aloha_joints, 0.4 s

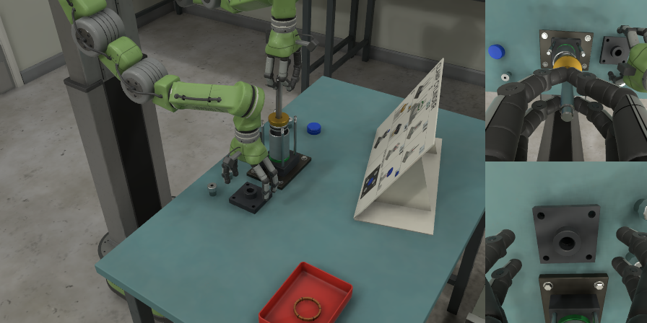R joints -5 22 17 62 136 125 -39, 582 -154 58, 0 0 -100, -100 -1 0, 105, tips 19 -61 146, 18 60 147, -18 61 147, -18 -61 147. L joints -21 28 64 21 120 147 -127, 590 2 281, 1 0 -100, 3 -100 0, 0, tips 18 5 145, 18 -4 145, -18 -10 146, -18 14 146. Torso joints 831. Base. Camera 1224 -984 935, -49 62 -61, 81 59 -5
[-0.369, 0.481, 1.119, 0.371, 2.096, 2.572, -2.218, 0.00, 0.018, 0.005, 0.145, 0.018, -0.004, 0.145, -0.018, -0.010, 0.146, -0.018, 0.014, 0.146, -0.090, 0.378, 0.289, 1.089, 2.372, 2.185, -0.685, 0.83, 0.019, -0.061, 0.146, 0.018, 0.060, 0.147, -0.018, 0.061, 0.147, -0.018, -0.061, 0.147, 0.831, 0.000, 0.000, 0.000]

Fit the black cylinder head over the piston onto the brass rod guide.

[-0.366, 0.460, 1.129, 0.380, 2.099, 2.571, -2.220, 0.00, 0.018, -0.018, 0.130, 0.018, 0.029, 0.121, -0.018, 0.027, 0.121, -0.018, -0.023, 0.122, -0.091, 0.381, 0.263, 1.081, 2.401, 2.136, -0.654, 0.84, 0.019, -0.061, 0.146, 0.018, 0.061, 0.147, -0.018, 0.061, 0.146, -0.018, -0.061, 0.146, 0.831, 0.000, 0.000, 0.000]
